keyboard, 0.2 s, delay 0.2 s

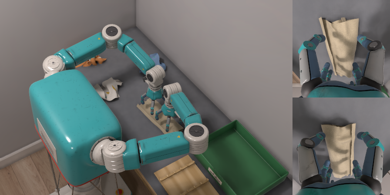R 138 1429 1083, -1 100 0, -98 -1 19, 100, tips 0 -57 123, 57 0 123, 0 57 123, -57 0 123. L 67 1426 1181, 1 100 -1, 20 1 98, 100, tips 0 57 123, 56 0 123, 0 -56 123, -56 0 123. Base. Camera 1484, 1 76 65, 100 -2 0

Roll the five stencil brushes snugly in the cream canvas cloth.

R> d5 f8 w4 z10 L> d4 f9 w3 z10
